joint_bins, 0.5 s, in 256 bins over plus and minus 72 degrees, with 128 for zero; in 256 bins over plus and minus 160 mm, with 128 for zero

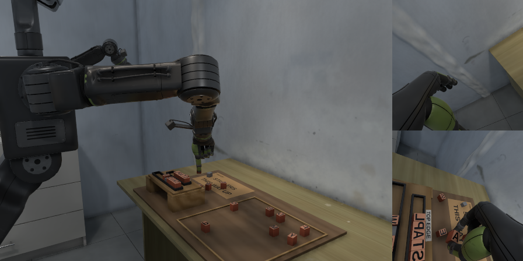R joints 96 35 -118 97 86 -28 8, 505 -68 116, 1 -1 -100, 54 84 0, 8, tips 15 30 124, 15 62 125, 7 45 64, -10 42 57, -22 41 51. L joints 84 79 -56 106 78 -85 30, 462 420 354, -1 0 -100, -100 -9 1, 96, tips 15 12 123, 21 -106 124, 4 -106 125, -13 -107 122, -28 -104 102. Torso joints 408. Base. Camera -34 -952 462, 50 84 -20, 86 -52 -1

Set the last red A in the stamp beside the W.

116 122 149 158 69 72 231 0 128 128 128 128 128 128 128 128 128 128 128 128 128 128 128 127 128 128 128 128 129 128 255 128 128 128 128 128 128 128 128 128 128 128 128 128 128 128 130 128 128 128
